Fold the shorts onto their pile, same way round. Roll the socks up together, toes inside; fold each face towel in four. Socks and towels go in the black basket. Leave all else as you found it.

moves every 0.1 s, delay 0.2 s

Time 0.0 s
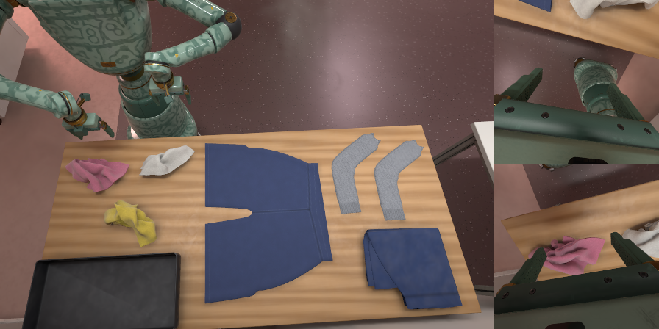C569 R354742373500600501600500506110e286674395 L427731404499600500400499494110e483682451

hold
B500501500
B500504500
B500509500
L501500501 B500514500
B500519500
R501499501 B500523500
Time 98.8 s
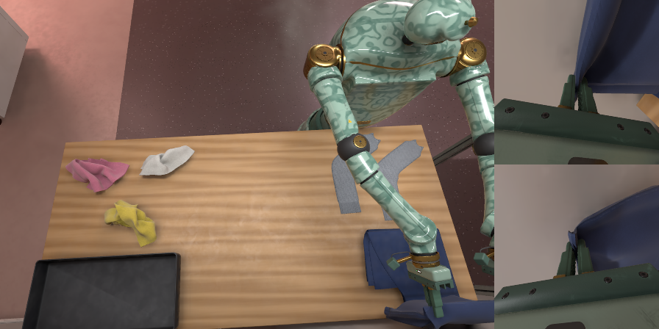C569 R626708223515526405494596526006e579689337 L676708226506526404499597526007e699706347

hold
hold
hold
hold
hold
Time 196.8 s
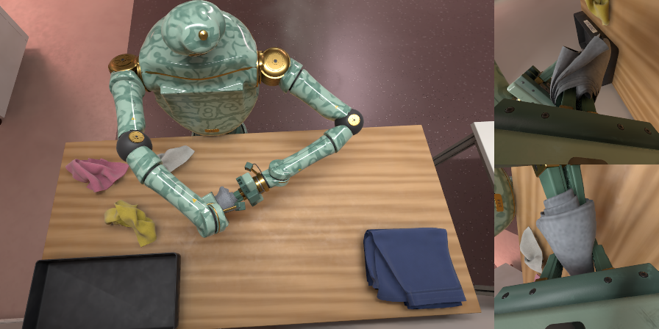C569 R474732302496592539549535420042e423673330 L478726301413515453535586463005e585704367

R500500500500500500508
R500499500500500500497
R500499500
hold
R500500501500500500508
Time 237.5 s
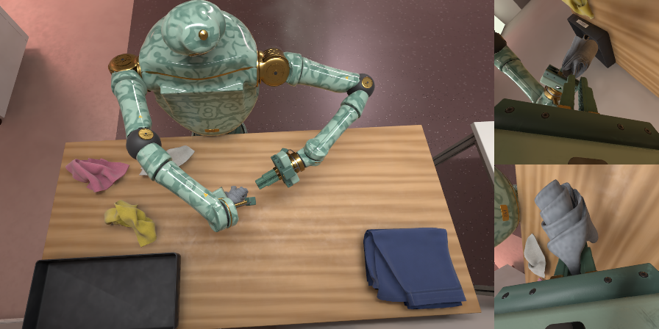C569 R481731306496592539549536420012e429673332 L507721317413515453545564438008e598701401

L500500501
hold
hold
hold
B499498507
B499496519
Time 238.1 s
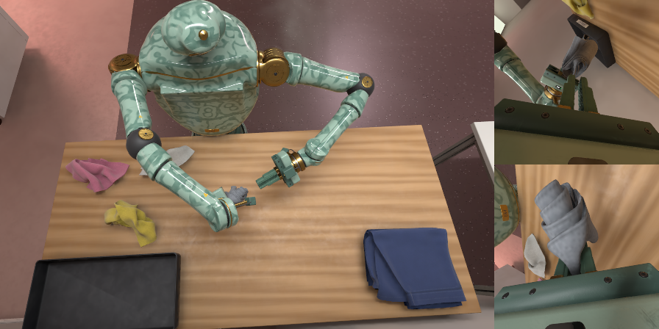C569 R481731306496592539549536420012e429673332 L508721318413515453545564438008e598701401

B498494532
B497492544
B496489555
B496487564
B496486571
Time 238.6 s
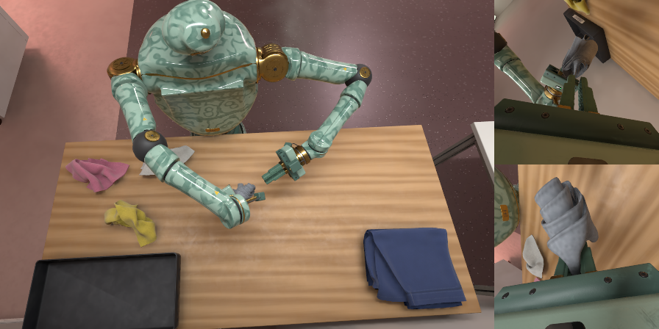C569 R489731309493592538555536425012e435673330 L515721323417515446550564442008e598701414

B496485575
B496485577
B495485576
B495486572
R499499501500499499500 B496487567
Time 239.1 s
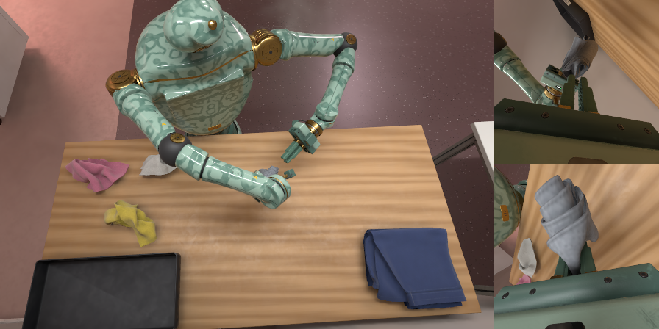C569 R511731322483592535573536441012e453673328 L532721342434515426563564457008e589701451

B497489558
R500500499 B497491548
B497493537
B498495522
B499498510
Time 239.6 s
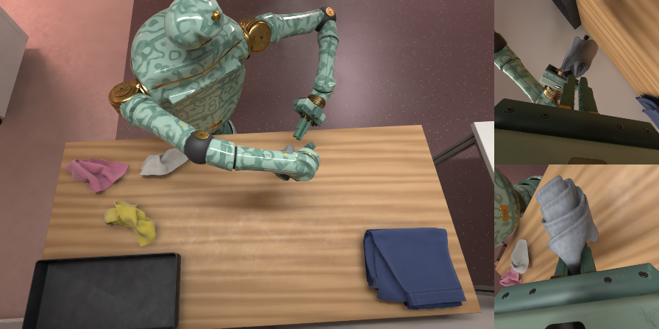C569 R528731338475592530585536460012e469673330 L543721362453515413572564473008e573701482

hold
hold
hold
hold
R499499500500500500500
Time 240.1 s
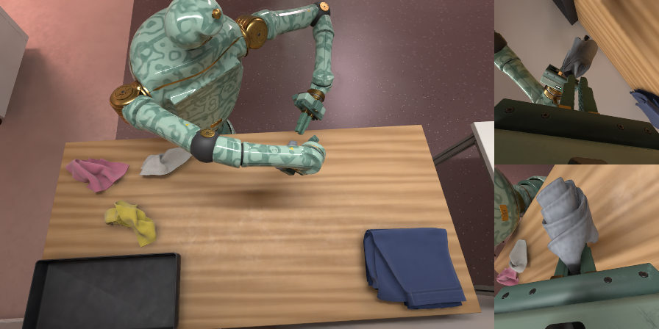C569 R530731341474592529586535464012e472673331 L545721366457515411573564476008e569701487

hold
R498500499
R492500494499502499500
R484500488497505498500
R475499481495507498500
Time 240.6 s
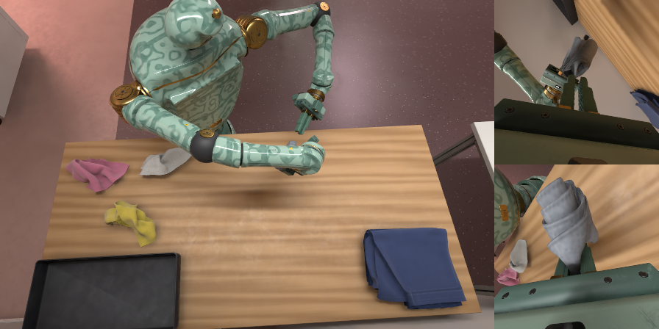C569 R530731341474592529586535463012e472673330 L545721366457515411573564476008e570701487

R469500476494509498500
R466499475494510497500
R465500474494510497500
R466500474493510497500
R467500474493510498500
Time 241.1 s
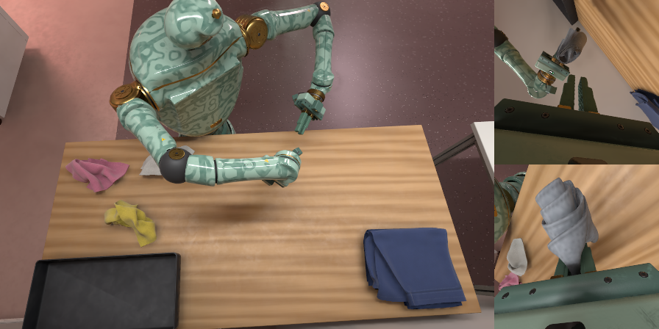C569 R515732329483596523580527446012e455668314 L545721366457515411573564476008e570701487

R466500473493511498500
R467501473493511498500
R467501473493510498500
R466500472493510498500
R467500473493511497500
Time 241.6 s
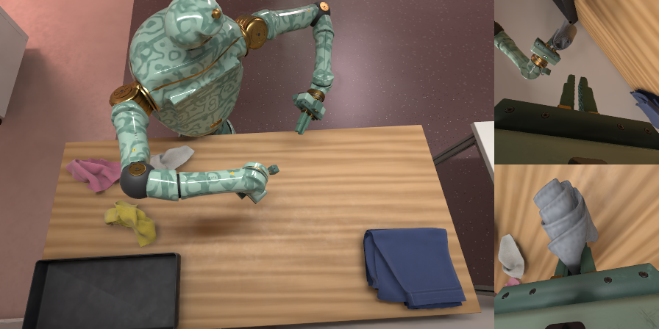C569 R497732314491599513569516429012e433665303 L545721366457515411573564476008e570701487

R467501473493511497500
R466501472493511498500
R466501472493510498500
R466500472493510498500
R465500472494509498500
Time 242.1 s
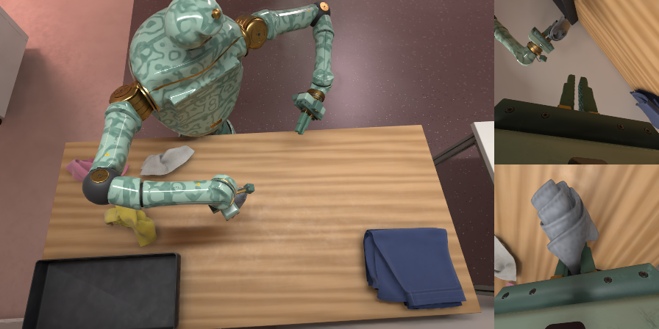C569 R479733299497600502554503416011e411664299 L545721366457515411573564476008e570701487

R465501471494509498500
R464501472494509498500
R464501472494509498500
R463501471494509498500
R464502471494509499500e470505509
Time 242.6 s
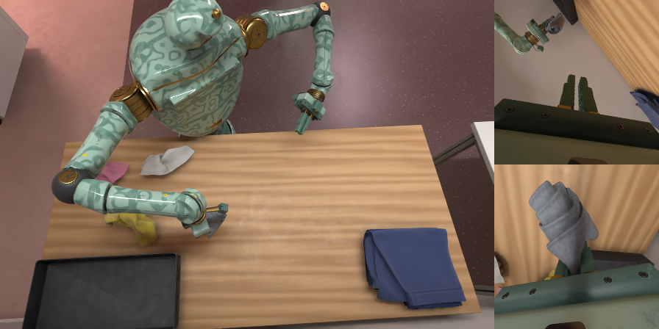C569 R461734284501600491540492409011e391666300 L545721366457515411573564476008e570701487

R465502472494509499500
R466502471493509498500e473513509
R466502471493509498500e473518509
R467503471494509498500
R469503471494509498500
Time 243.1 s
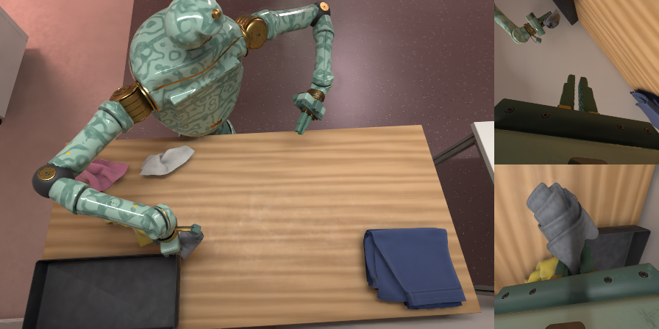C569 R442735268503598481524481405011e374671305 L545721366457515411573564476008e570701487

R471504471494509498500
R473505471494509499500
R475508472495507499500
R477513472
R479521473
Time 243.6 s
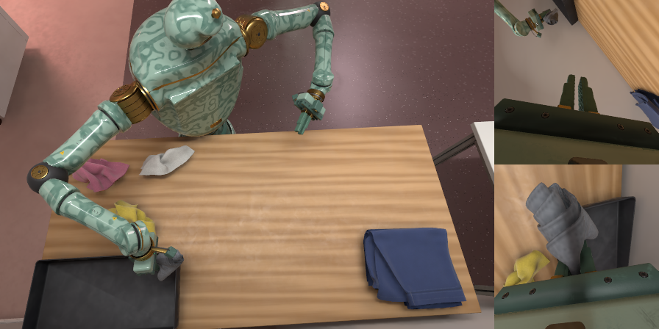C569 R426738253502596471508471405011e365678309 L545721366457515411573564476008e570701487

R481526474499501500500
R486524479
R492516485
R496508493
hold
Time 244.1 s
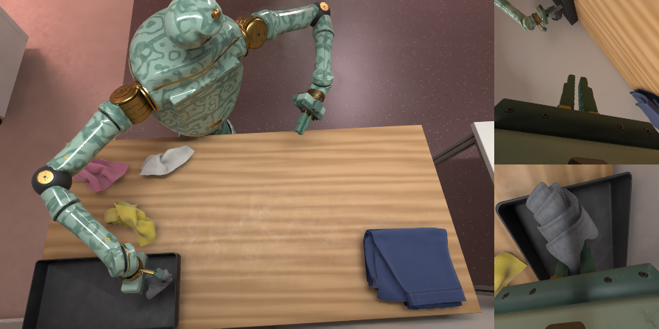C569 R417749240502595470506470405011e366681308 L545721366457515411573564476008e570701487

hold
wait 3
R501499500
R502499500
hold
hold
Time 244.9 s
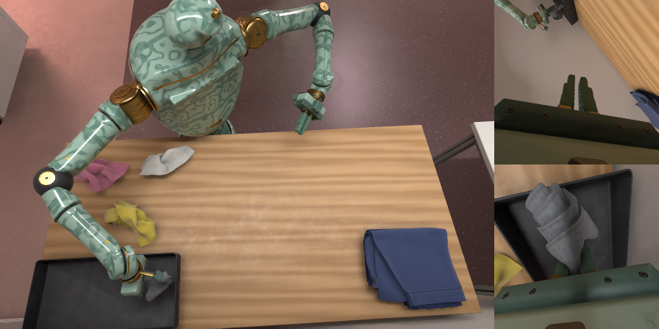C569 R416750239502595469507469405011e367682307 L545721366457515411573564476008e570701487

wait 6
R500501497
R500503492
R500505488
R499506487
R499508487
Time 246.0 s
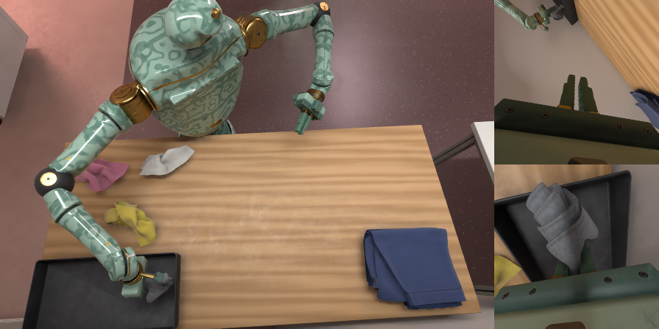C569 R417751237502595469507469405011e368682306 L545721366457515411573564476008e569701487

R500508488
R500509490
R500509491
R499510493
R499510495
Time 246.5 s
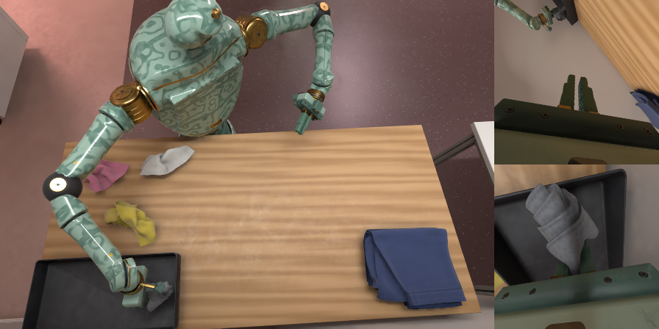C569 R417755231502595469507469405011e374683303 L545721366457515411573564476008e570701487

R500510498
R500511499
R500512500
R500513500
R500513501
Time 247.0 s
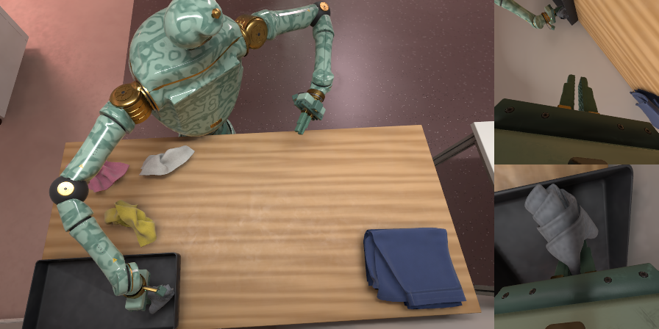C569 R417762228502595469507469405011e377685302 L545721366457515411573564476008e570701487

R500512502
R499510505
R499509509
R499508511
R499507512498500499500
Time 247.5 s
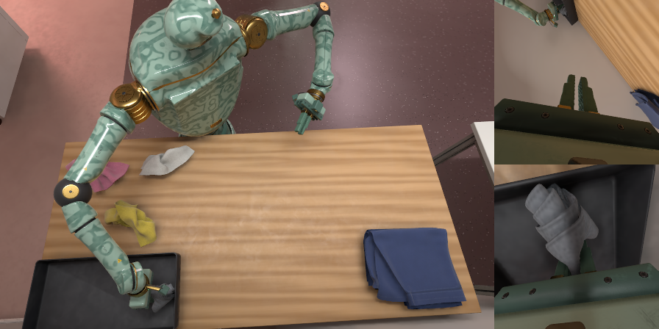C569 R417769229502595469507469405011e378688301 L545721366457515411573564476008e570701487

R499506512496500499500
R499505511496501500500
R499504509496501500500
R500503507497500499500
hold
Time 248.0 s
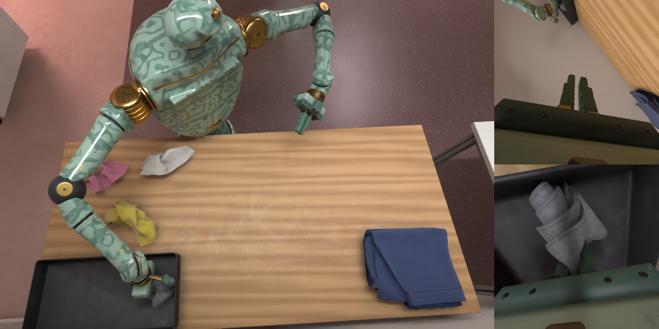C569 R416772235502594465506465407011e373689304 L545721366457515411573564476008e569701487

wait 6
R500500501500500500504
R500499501
R499499501500500500510
R499498501
R500497501500501500524
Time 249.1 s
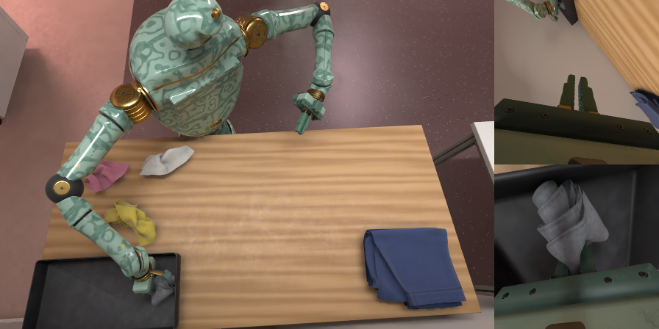C569 R416773237503593463506463407011e371689305 L545721366457515411573564476008e570701487

R500496500
R500495500500500500514
R500496500502500500500
R499496500504500500513
R499497500505500501500
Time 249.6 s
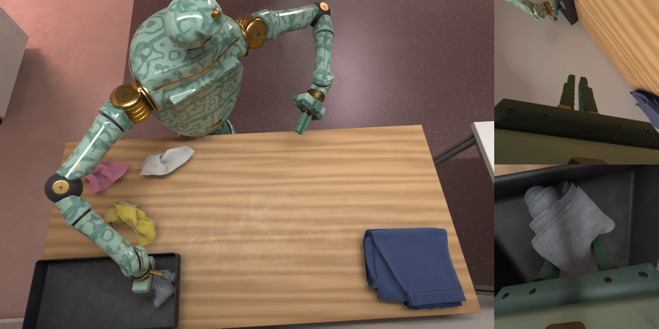C569 R416772237502593463506463407049e370689305 L545721366457515411573564476008e570701487

R500496501507500501513
R499496501507500501500
R499495501507500500504
R498492500506500500500
R496488500505500500503
